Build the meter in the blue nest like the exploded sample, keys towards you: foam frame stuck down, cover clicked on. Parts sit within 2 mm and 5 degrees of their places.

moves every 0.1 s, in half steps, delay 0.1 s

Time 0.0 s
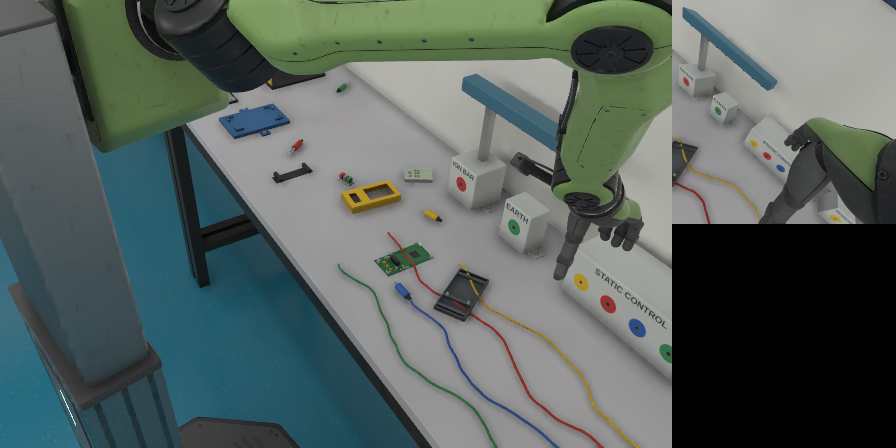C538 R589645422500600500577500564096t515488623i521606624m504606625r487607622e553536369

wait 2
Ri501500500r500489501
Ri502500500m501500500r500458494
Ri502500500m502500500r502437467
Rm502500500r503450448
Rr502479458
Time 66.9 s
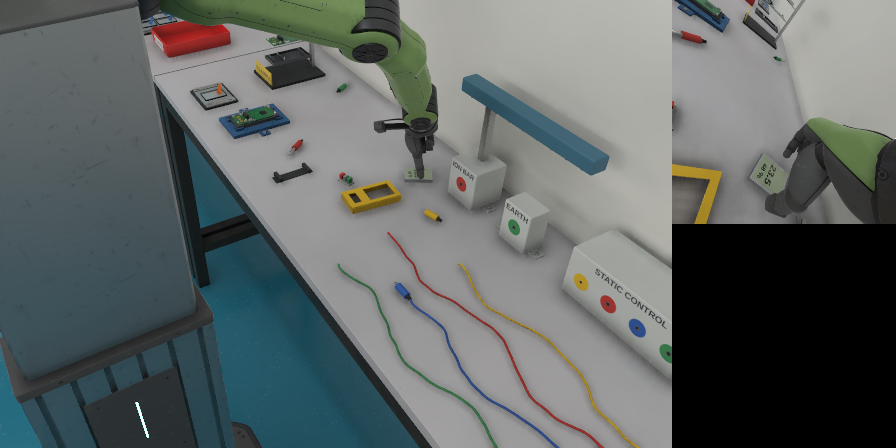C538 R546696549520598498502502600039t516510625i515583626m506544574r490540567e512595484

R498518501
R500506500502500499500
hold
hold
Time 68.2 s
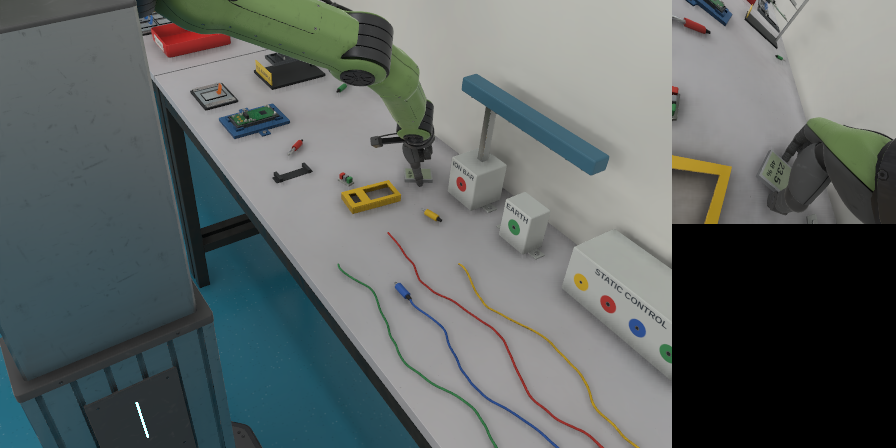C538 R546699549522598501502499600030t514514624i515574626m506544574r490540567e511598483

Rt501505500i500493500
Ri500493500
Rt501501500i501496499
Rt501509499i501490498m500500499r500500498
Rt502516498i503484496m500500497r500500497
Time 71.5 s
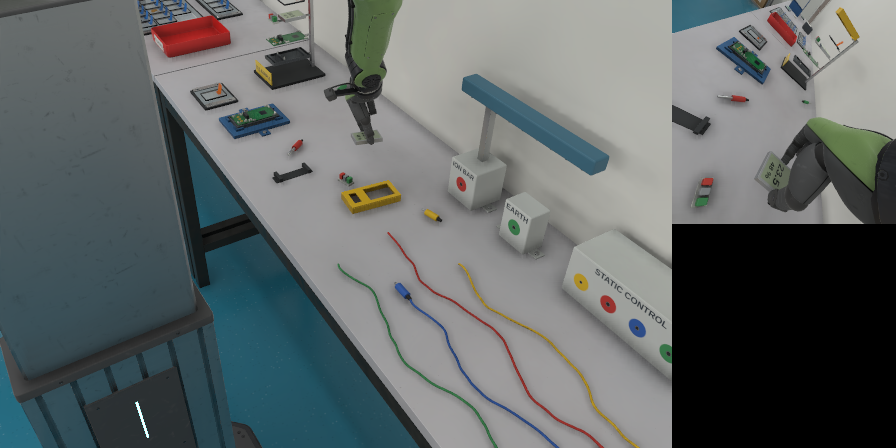C538 R511681560525597496472511595026t515516625i515570626m506545563r490544556e512570500

R397500484500478500500
R399498476500480500500
R425498478501486502500
R465500489t500512498
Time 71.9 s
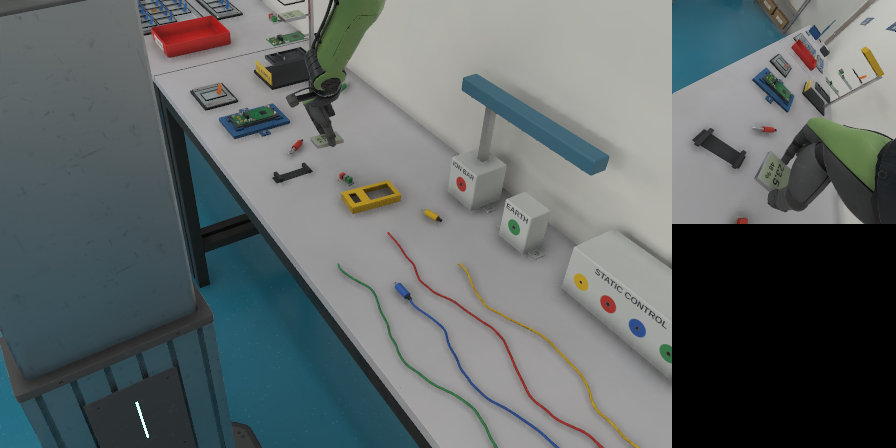C538 R492681557526597500459511590026t515516625i515570626m506545563r490544556e512571500

R494500497498498501500t501514498i502487497
Rt500510499i501490498
hold
hold
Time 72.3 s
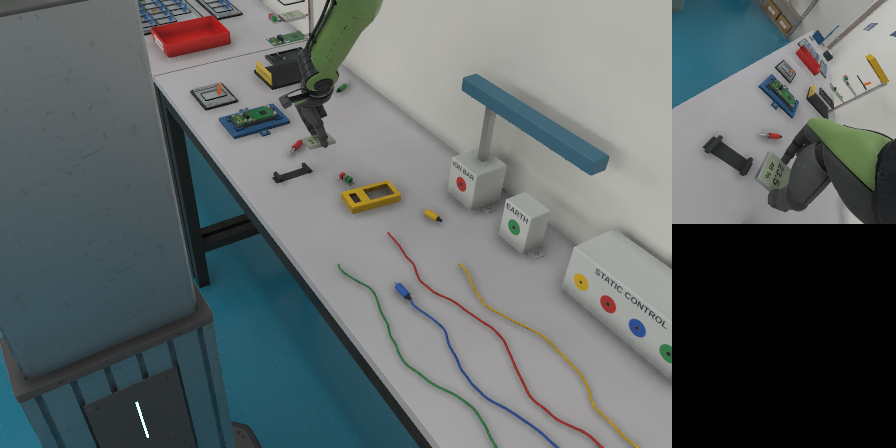C538 R491681556525597500458511590026t514516625i515570626m506545563r490544556e511570501

hold
hold
R500502500
hold
hold
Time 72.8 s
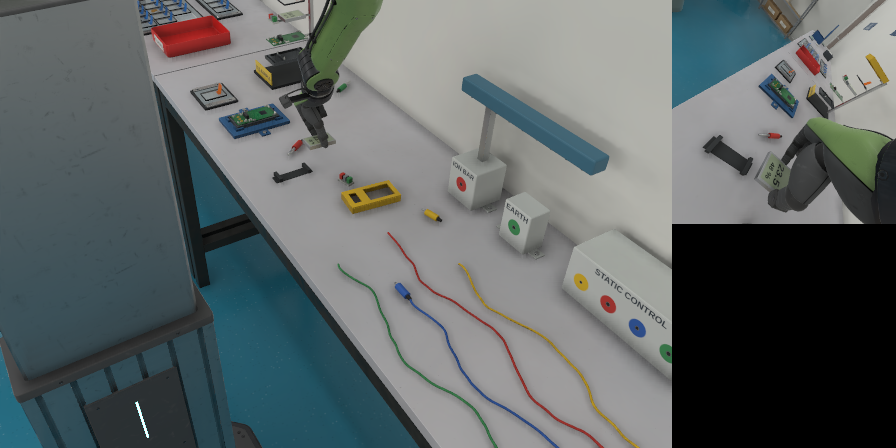C538 R491681556525597500458511590027t514516625i515570626m506545563r490544556e511570501

hold
hold
B504500500
B514500499
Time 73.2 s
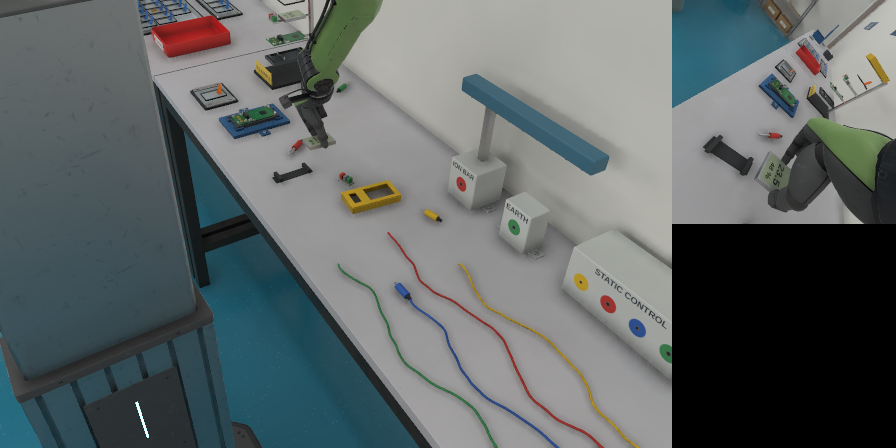C538 R491681556525597500458511590027t514516625i515570626m506545563r490544556e511570501

R498500501 B528500498
B541500496
B551500495
B559500494
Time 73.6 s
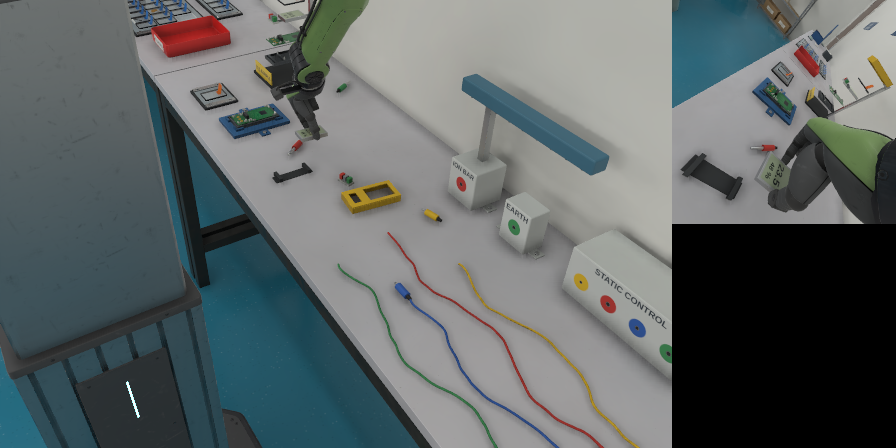C538 R483681569525597500459511590027t514516625i515570626m506545563r490544556e503570514

B562500494
B563499494
B559500495
B553500496
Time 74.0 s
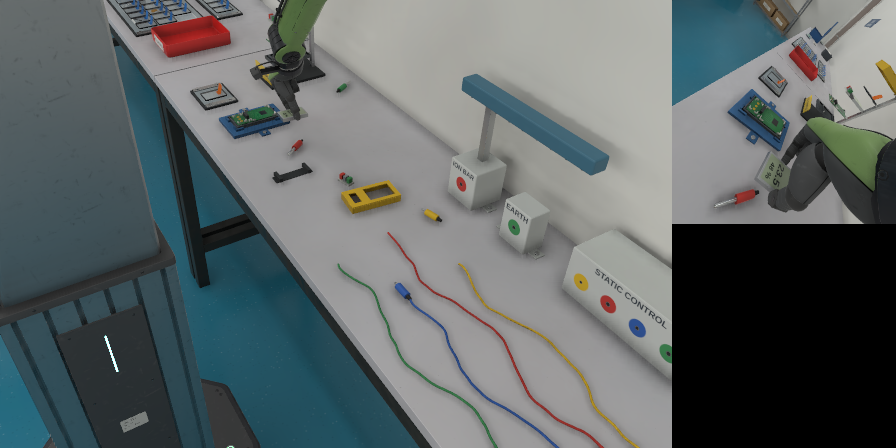C538 R472681590525597499460511591027t514516625i515570626m506545563r490544556e491570534

B543500497
B530500497
B516500499
R503498494503500501500 B505500505
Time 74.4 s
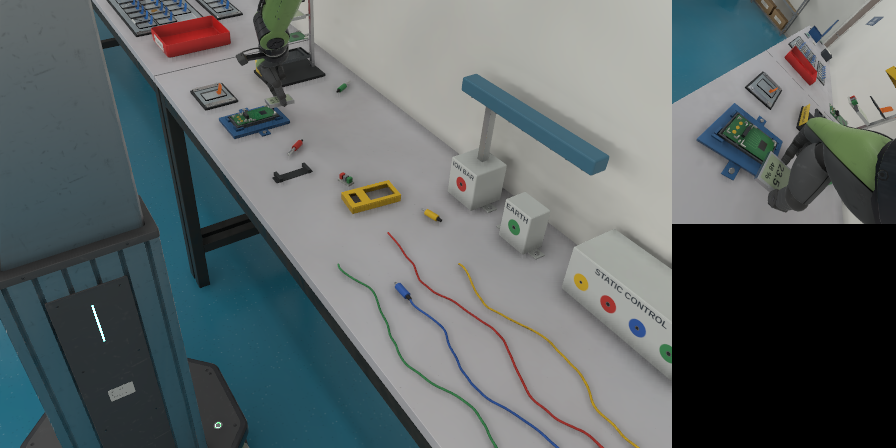C538 R465682602525597499461512591027t514516625i515570626m506545563r490544556e485570546

B500500519
B499500535
R495498503 B499500541
B500500532
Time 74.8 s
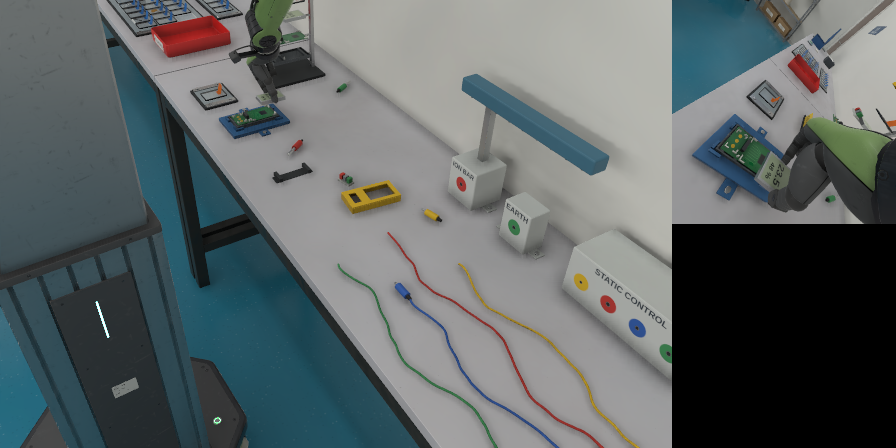C538 R456682608525597502454511588027t514516625i515570626m506545563r490544556e479571553

R498498501
R505498496
hold
hold
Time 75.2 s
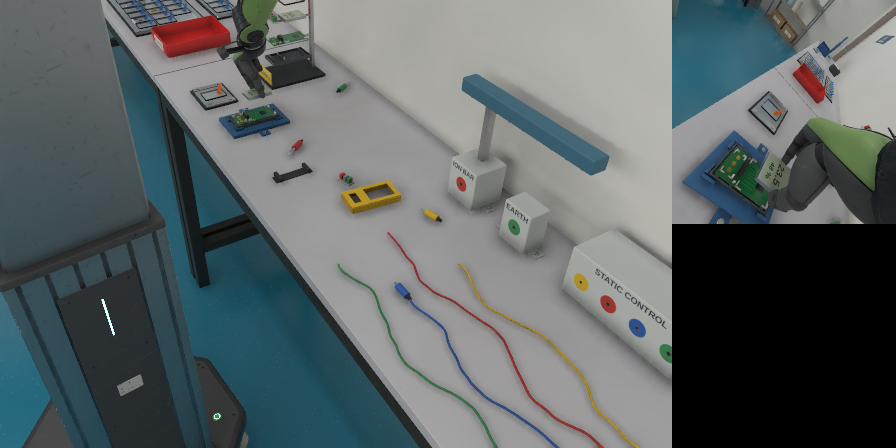C538 R452681610525597502451511587027t514516625i515570626m506545563r490544556e477571556

hold
hold
hold
hold
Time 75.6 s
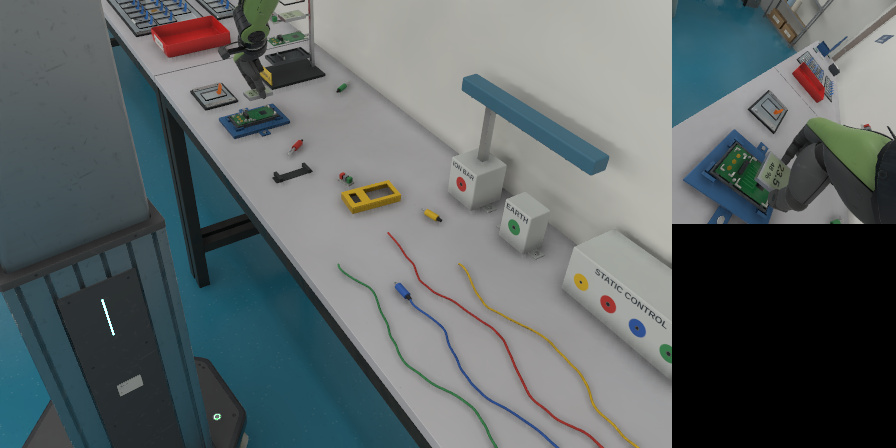C538 R452681610525597502452511587027t514516625i515570626m506545563r490544556e477571555

R505518496507498506500
R505536496513496510500
R504542494513496510500t501512498
R501536497510496509500t500511498
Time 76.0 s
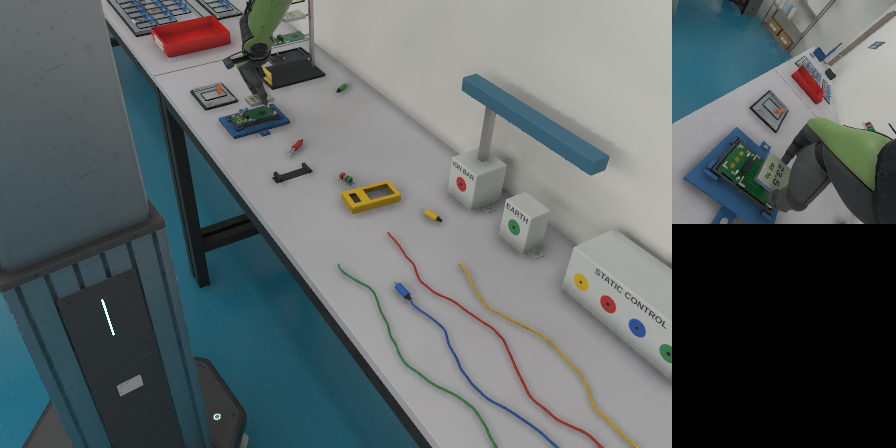C538 R453687609520598509450503586026t514516625i515570626m506545563r490544556e479582544

R497522499
hold
R498500501
R500500500
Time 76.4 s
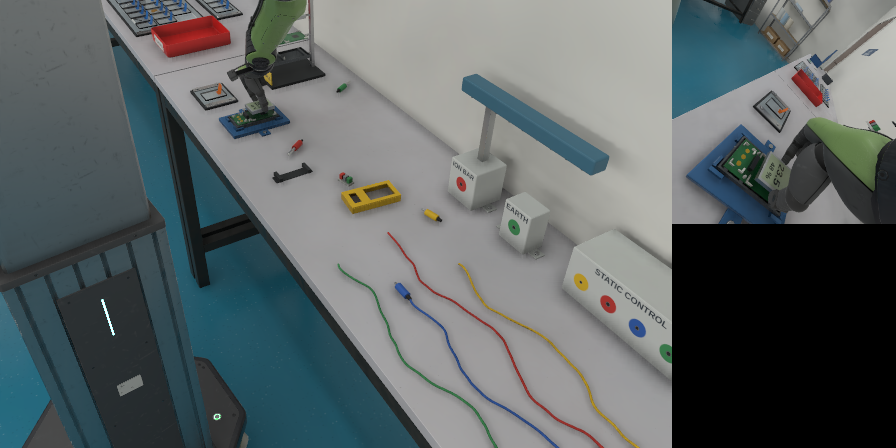C538 R453690609518598511449499586026t514516624i515570626m506545563r490544556e478587541

hold
R500508500e500510500
R500520500e500520500
R498524501e500526500
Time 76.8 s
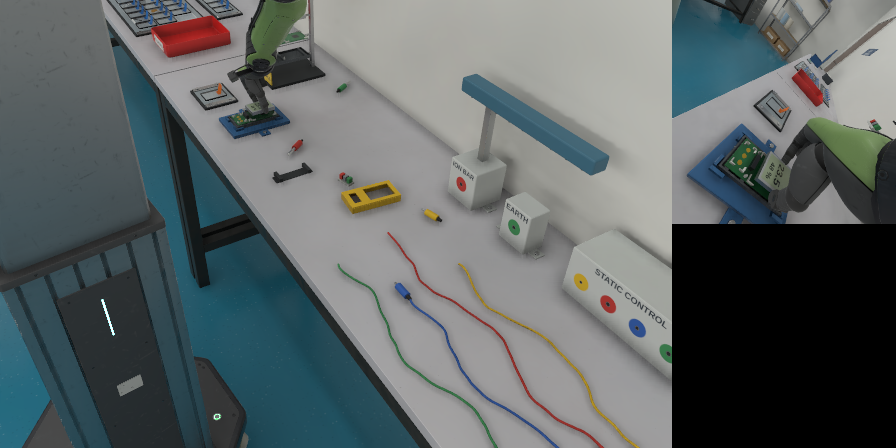C538 R453692609518598511449499586026t514516624i515570626m506545563r490544556e478589541

R498516501e500516500
Re500506500
Rt502512499i502490498
Rt502514498i502488497
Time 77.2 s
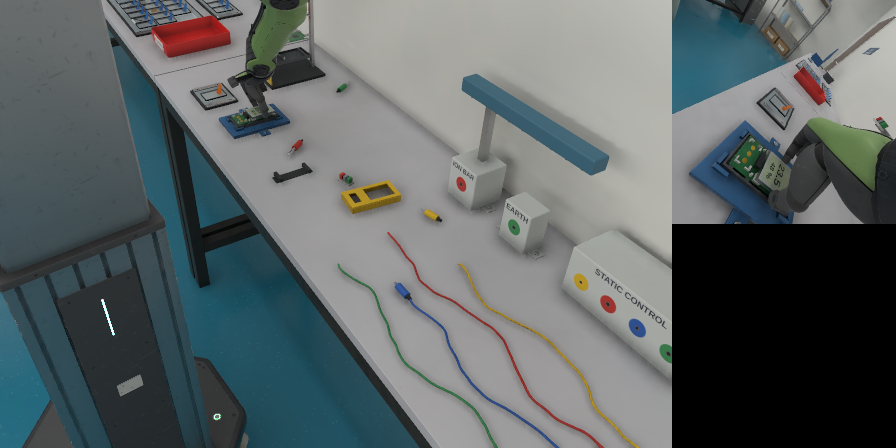C538 R452694609518598511449499586026t514516624i515570626m506545563r490544556e479591541

Rt502512499i502490498
hold
Ri501489498
Rt500506499i500495499
R500500500t500499500i499500500
R500498500t500498500i500501500
Rt500497500i500503500
R500492500497500499500t500497500i501504500
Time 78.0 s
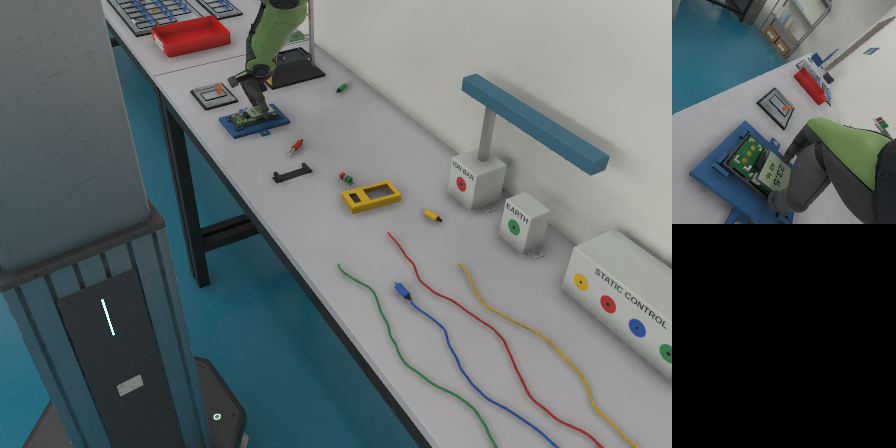C538 R453694609518598511449500586029t514514624i514571626m506545563r490544556e479591541

R500480500495500498500t501495500i501509500m500499503r500499503
R501466502491502493500t501498500m500499507r500497506
R499460503486504489500t501502500m500498507r500497506
R495462502491508484500m500500506r500498506
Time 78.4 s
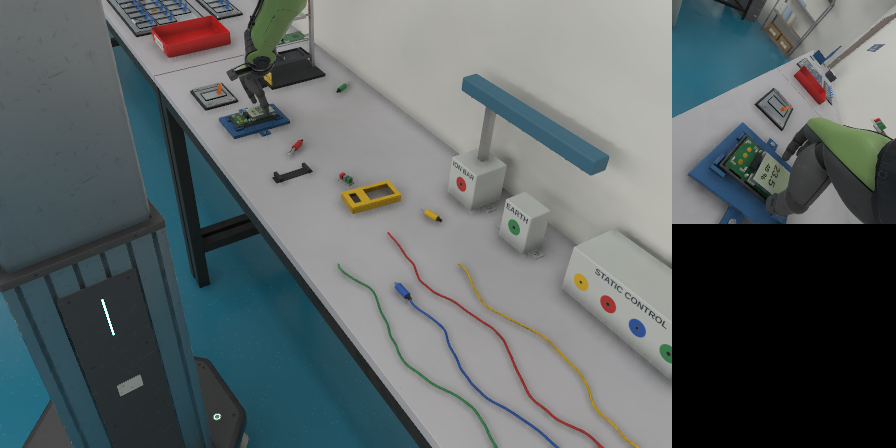C538 R453689609521598506450506586036t514510624i515580626m506543568r490541560e478579551

R493470499499510477500m500500505r500500505
R494478496503508481500
R497490497502504490500r500500502
hold
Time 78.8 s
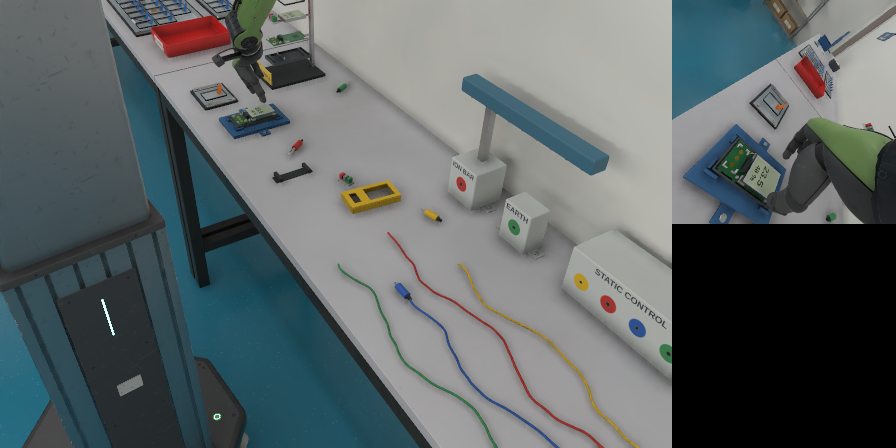C538 R452683609534594503456513589034t515513624i515581626m506543574r490541566e476573558

hold
R500500500
Rt500499500i500501500m500500501
Rt500493501i502508501m499502514
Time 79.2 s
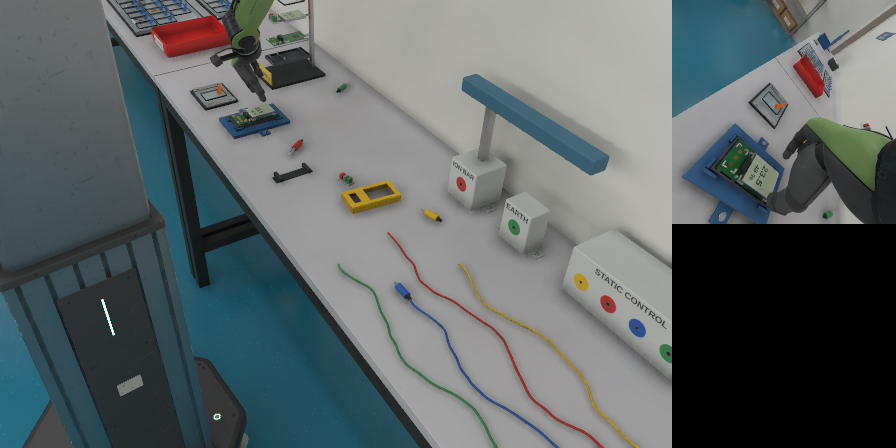C538 R452683609534594503456513589034t515513624i515581626m506543574r490540566e476573558

Rt500484501i505517501m498513535
Rt500479499i506521499m499543547
Rt500482497i506516497m501554534
Rt500490498m502544516
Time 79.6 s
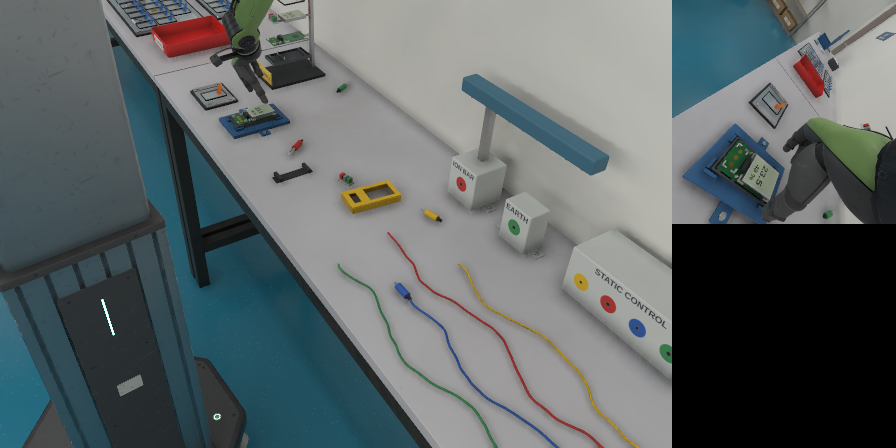C538 R452683609534594503456513589075t515495625i521601626m504569619r490540566e476573558

Rm501526502
hold
hold
R502500505t500501500i500499500m500501499
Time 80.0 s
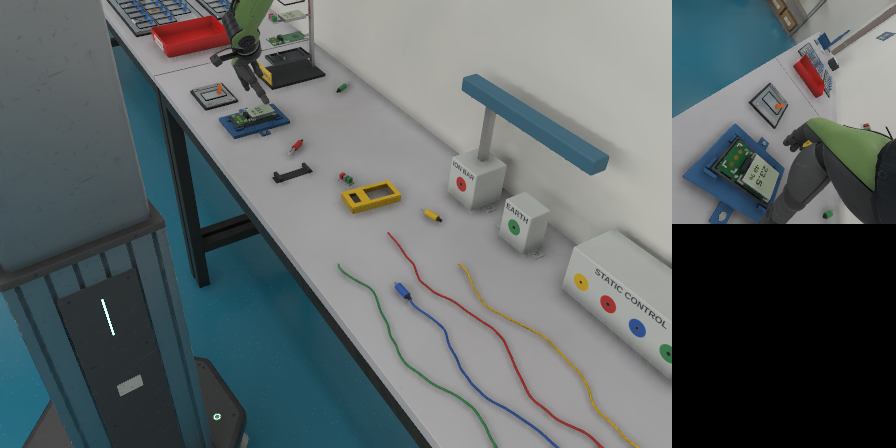C538 R452683609534594503456513589096t515488623i523605625m506605626r490540566e476572558

R514496527495494504500t500509502i500490501m500491500
R525492548491488510500t500515501i501489500m500488499
R538492547489486514500t500515501i501491499m500488500
R548494529489486516500t500511500i500491499m500488500
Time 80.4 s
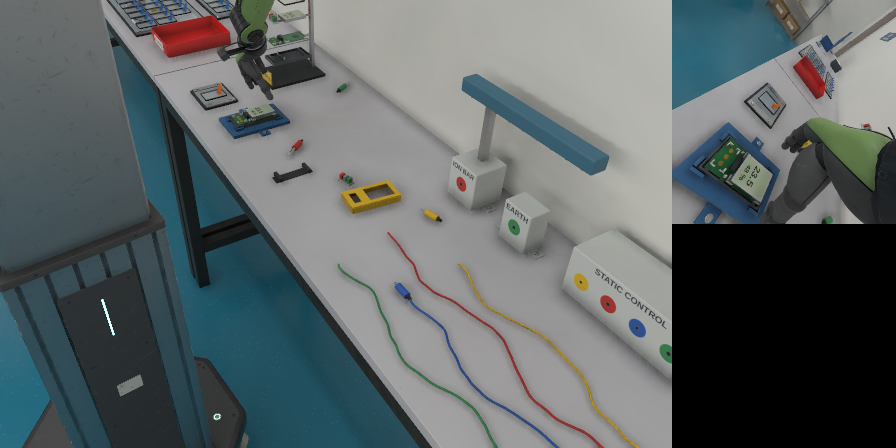C538 R456682616530596501450514586080t515499625i524593626m506596625r490540566e473569564

R556496508489488516500t500511500i500488500m500488500
R561498491489488516500t500512500i500487500m500488500
R565500474488488518500t500501500i500499500m501500500
R566500462488488518500t500505500i500498500m500498500r500500499
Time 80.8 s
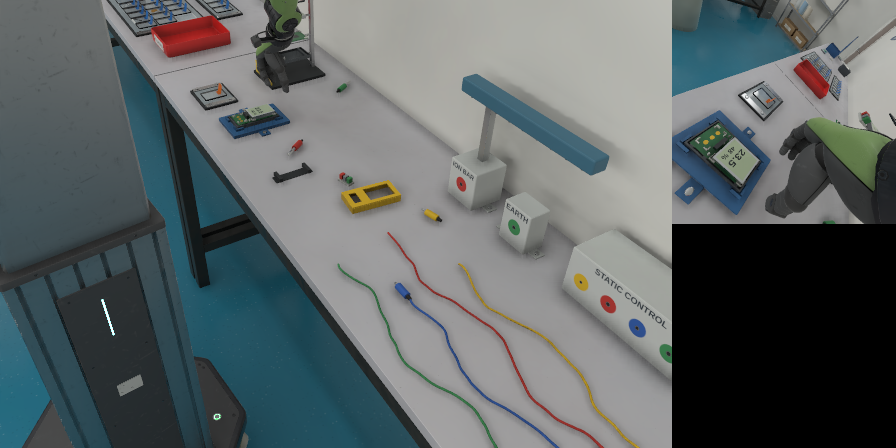C538 R468682616518598496441515579052t515513625i524580625m506582625r490540566e475571560

R568500446491488519500t500501500i500496500m500496500r499500500
R569498433493488518500t500503500i500495500m500495500r499500500
R569498422495488518500t500503500i500497500m500495500r500500501
R564498416496490515500t500506499i500498500m500498500r501500500
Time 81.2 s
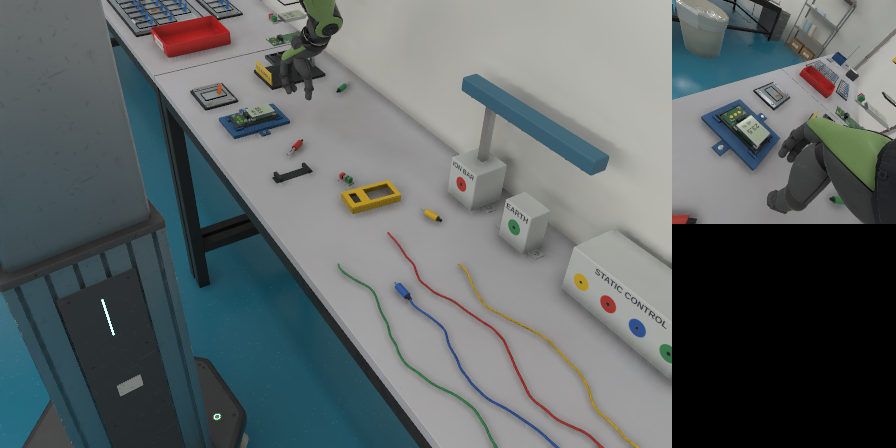C538 R482682604505599490432511573048t515515625i524577625m506579625r489540566e479576551

R557500412497492514500t501513498i499494499m500495499r501500497
R550498410499492513500t500502500i500498500m500499500r500500499
R547498408498494512500t500496500i500501500r500500501
R543498403500496511500
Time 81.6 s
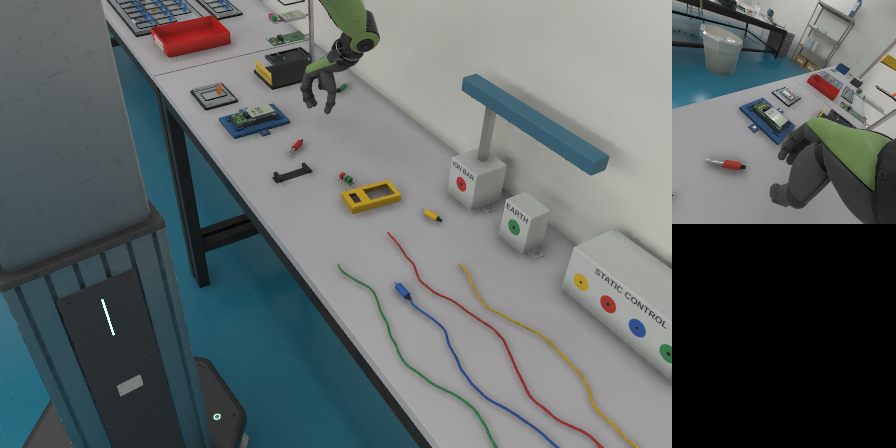C538 R494682586495599489427504568037t515522624i523574625m506575625r490540565e482582540

R539500400502496510500i500502500
R534500402502496510500
R531500401501496508500
R529500400502496505500
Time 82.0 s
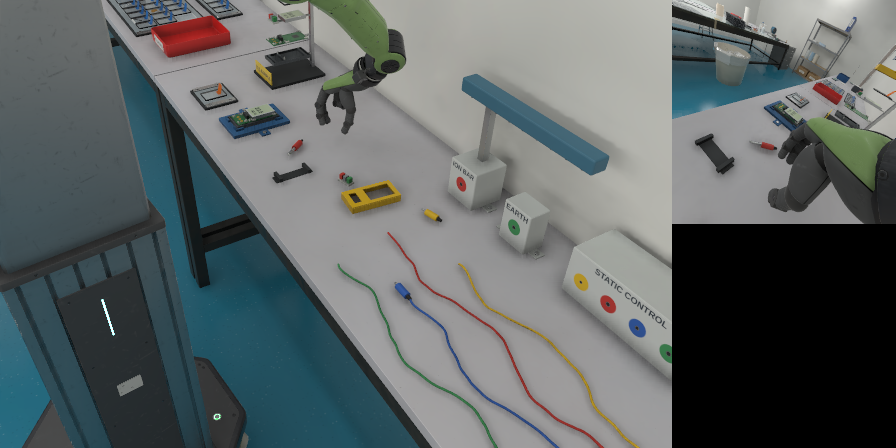C538 R502682565488599491425497566044t515517624i523576625m506576625r490540566e483587529

R523498398504498505500
R517498403504498505500
R508498438
hold
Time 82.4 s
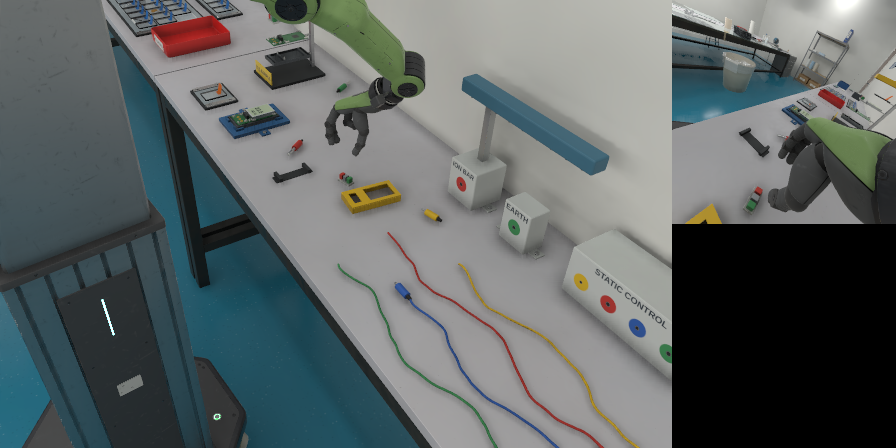C538 R506682544485599493424492564044t515517624i523576625m506576625r490540566e484590519

R498498501500500500500
R499500503
hold
R499506498501502497500
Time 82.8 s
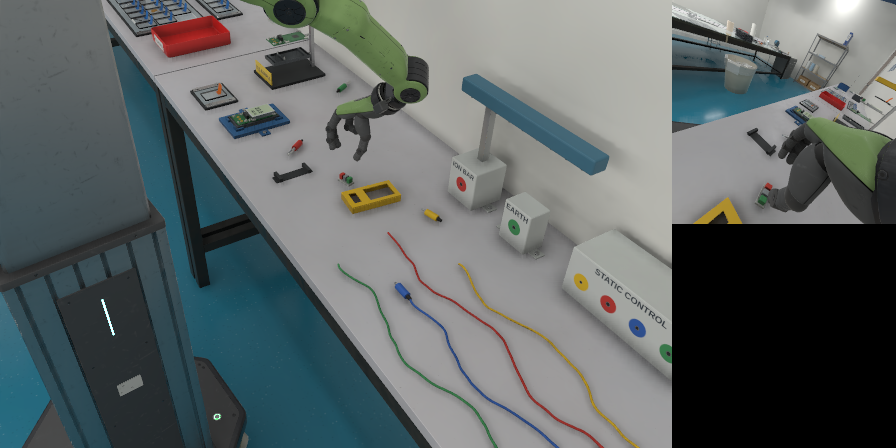C538 R506682544484599493424492564044t515517624i523576625m506576625r490540566e484590519

R497532497502506490500
R495562498505510482500
R495564498507512482500
R497550499506510484500
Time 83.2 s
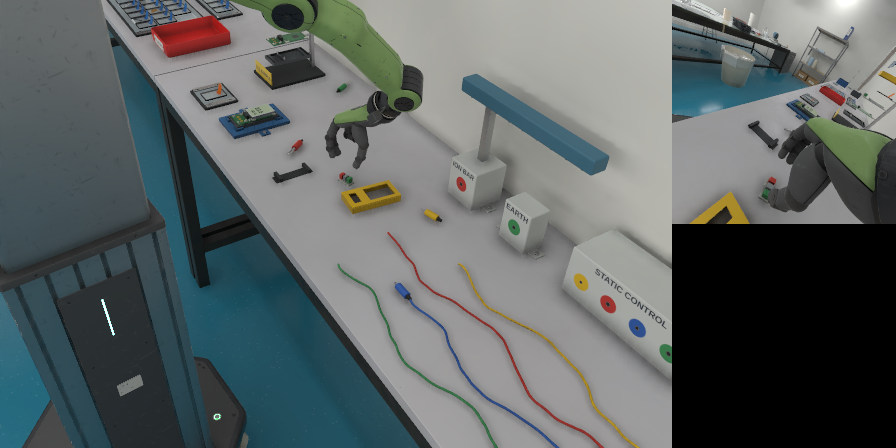C538 R506690543492600497427496568044t515517624i523576625m506576625r490540566e482593516

R499536498503506488500
R497530499503504492500
R500516500
R501506502
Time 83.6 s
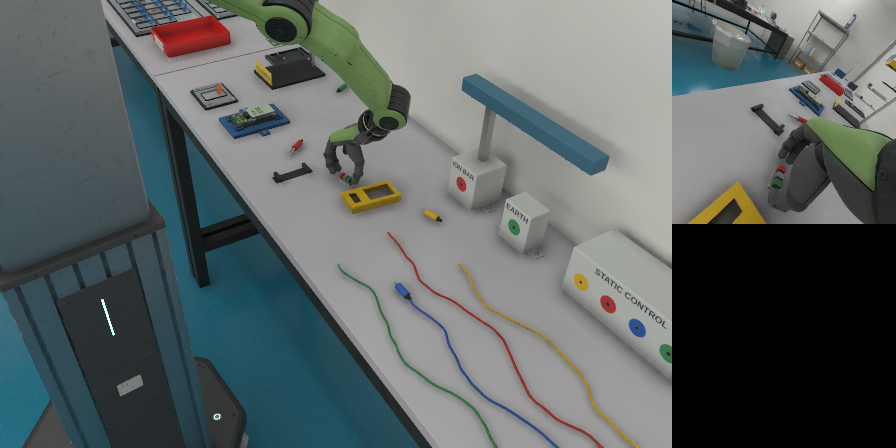C538 R506698543500600500430500571044t515517624i523576625m506576625r490540566e481596514

hold
hold
Rt500504500i500496500m500496500
Rt500505500m500495500
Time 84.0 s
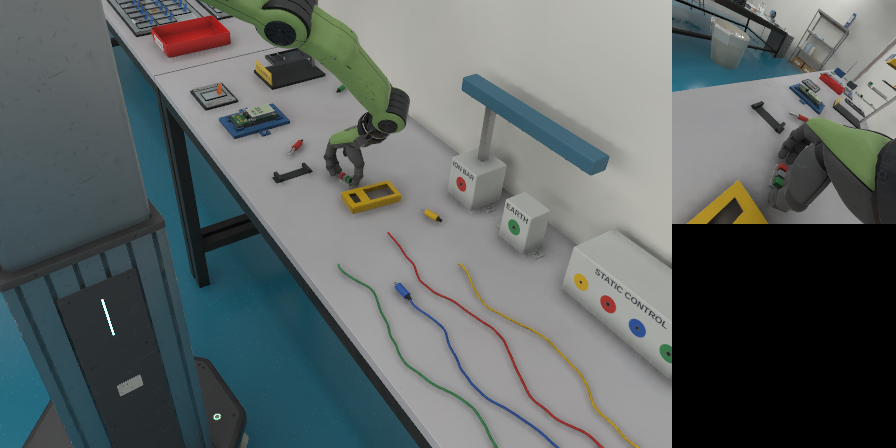C538 R506698543500600500430500571043t515518624i523575625m506575625r490540566e481597514

Ri500496500m500495500
Rt500504500i500496500m500495500
Ri500496500m500495500
Rt500503500i500496500m500495500
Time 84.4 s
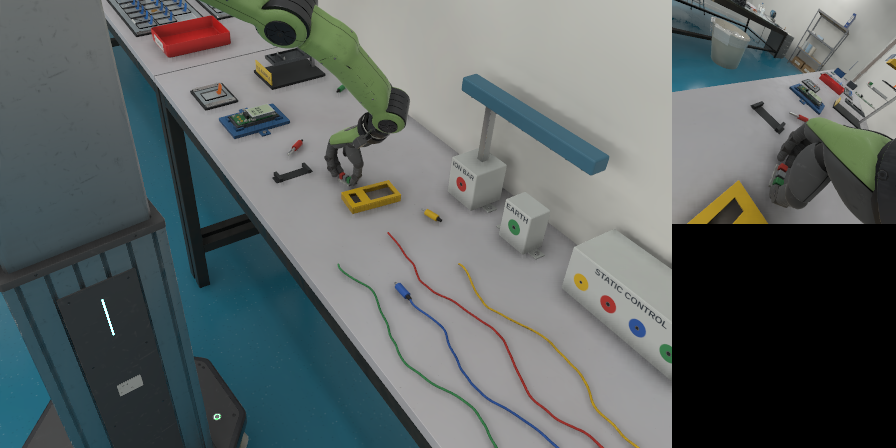C538 R506698544499600500430500571031t515523624i523570625m506568625r490540566e481597514

Rt500503500i500496500m500495500
Rt500500501i500496500m500498500
Rt500498500i500496500m500501500
Ri500496500
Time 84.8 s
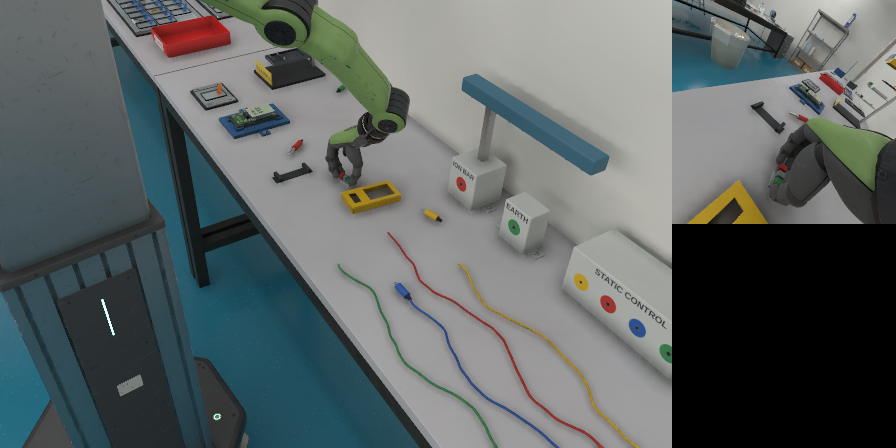C538 R506698543499600500430500571028t515522625i524565625m506566626r490540566e481597514

Rt500503500i500501500m500499500
Rt500509499i500499500m500496499r500500499
Rt501510498i500499499r500500497
Ri499496499m500496499
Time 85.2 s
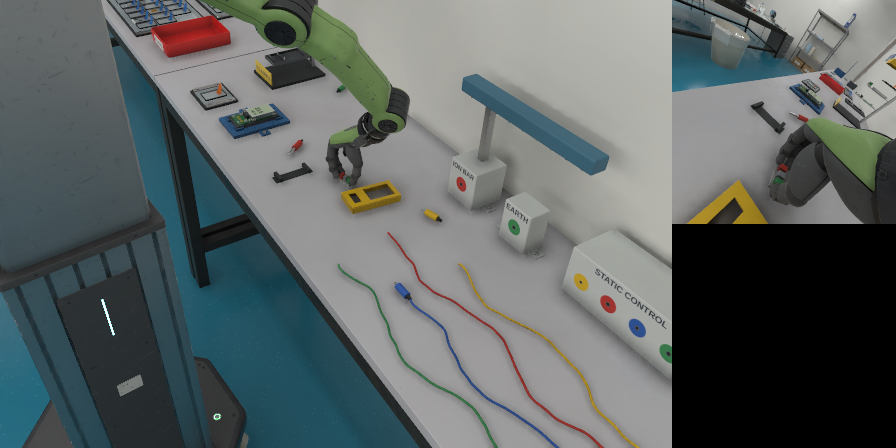C538 R506698544499600500430500571026t515524624i524565625m506566626r490540565e481597514

Rt500508498m500495498r500500497
Rt500509499i499495499m500494498r500500497
Rr500500497
Rt500510498r500500497
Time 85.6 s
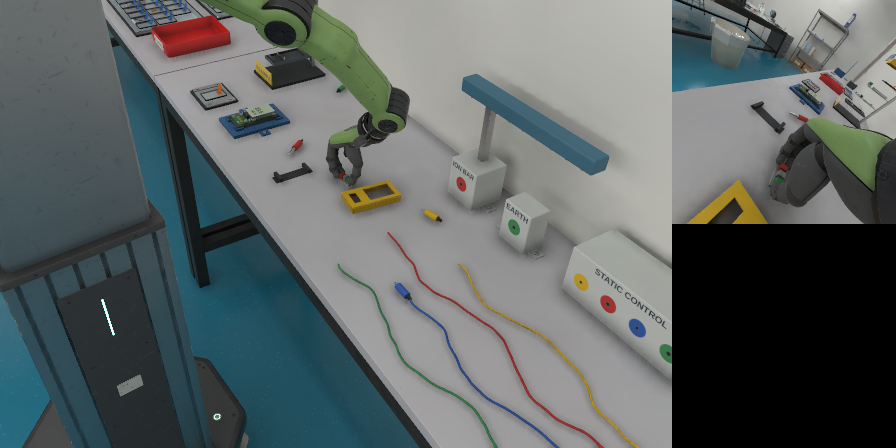C538 R506698544499600500430500571025t515524625i523565625m506565625r490540561e481597514

R500494500r500500497e500492500
R500488500e500486500
R499486498r500501498e500484500
hold
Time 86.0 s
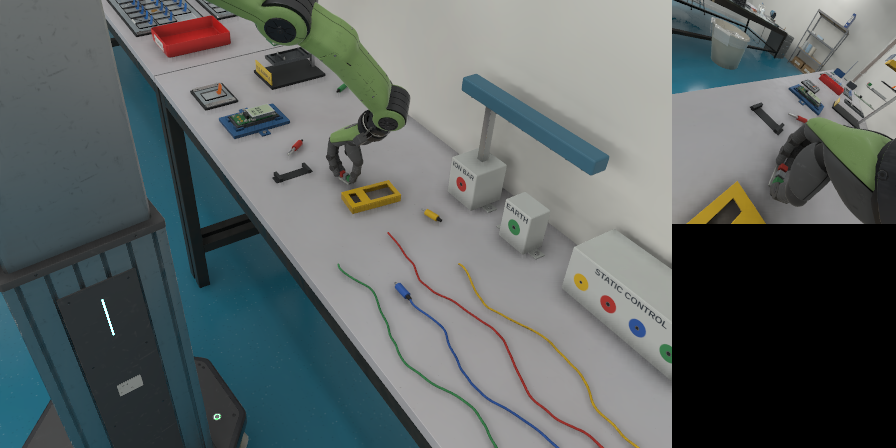C538 R506696543499600500430500571025t515525624i523565625m506566625r490541558e481595514

hold
Rr500501499
hold
hold
R501484502497498503500r499501499
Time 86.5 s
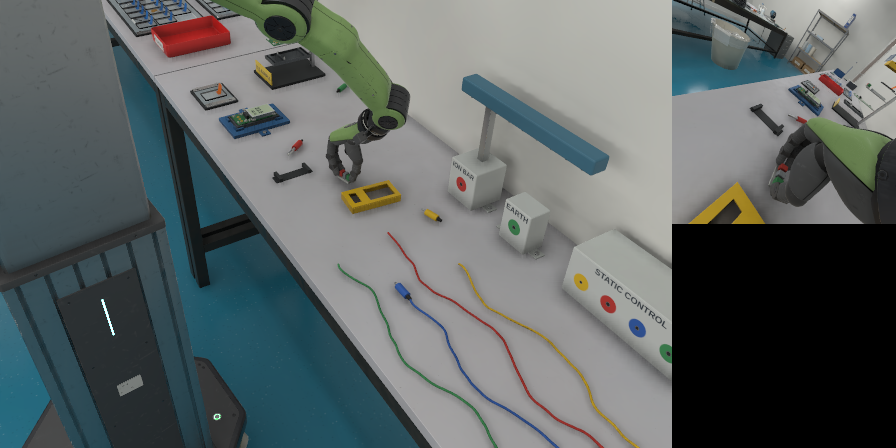C538 R506696543499600500430500571025t515525624i523565625m506566625r490542557e481594514

R502466505495496509500
R503454516494494511500
R501450532492494512500
R494448561491494510500
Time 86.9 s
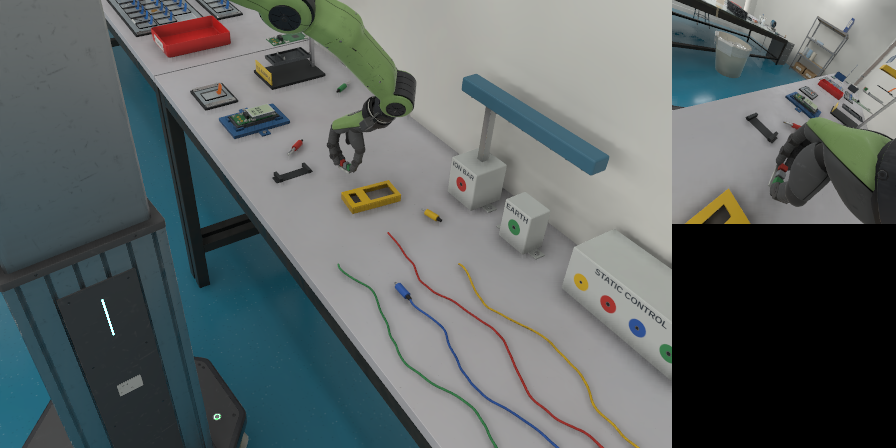C538 R506687547492600495427498569025t515525624i523565625m506566625r489543556e483590519

R485452585491496508500
R469466599490498507500
R457480602490502502500
R447492598491502500500
